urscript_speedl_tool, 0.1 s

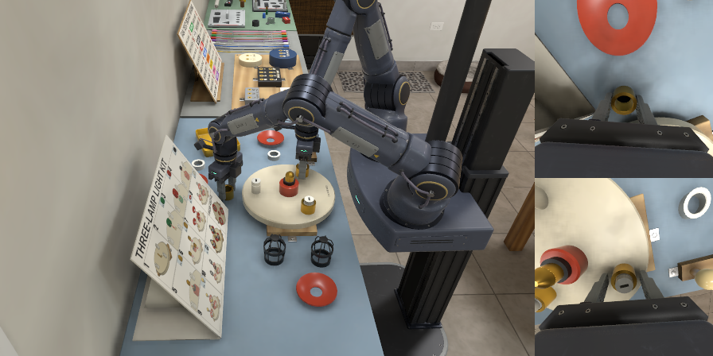R 130 794 1075, 0 100 0, 15 0 99, 56. L -104 833 1007, 0 100 0, 52 0 86, 41. Base. Camera 854, 1 61 79, 100 -2 0

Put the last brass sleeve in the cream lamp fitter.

speedl(in_tool([0.014, 0.019, -0.141, 0.00, -0.02, -0.13]), a=5) # right
rq_move(126) # right
speedl(in_tool([-0.006, 0.002, -0.135, 0.00, 0.00, 0.00]), a=5) # left
rq_move(189) # left
set_base([0.000, 0.000, 0.00])
